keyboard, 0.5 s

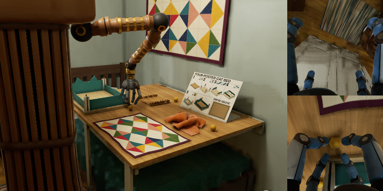R -87 575 1745, 0 100 0, -95 0 31, 50, tips 0 -35 178, 35 0 178, 0 35 179, -34 0 179. L -1023 605 1888, 0 100 0, 98 0 20, 195, tips 0 110 179, 110 0 179, 0 -110 179, -110 0 179. Base. Camera 645, 0 29 96, 100 -2 0

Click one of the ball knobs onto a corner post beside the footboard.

R> f32 x7 thumb 0 3 0 index -3 0 0 middle 0 -2 0 ring 3 0 0
